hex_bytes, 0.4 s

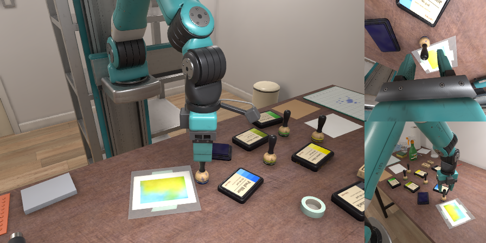R 35 328 477, -1 100 0, -8 0 -100, 50. Camera 425, -2 48 88, 100 3 0

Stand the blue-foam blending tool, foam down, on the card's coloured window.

7FD7FA99D800800800771
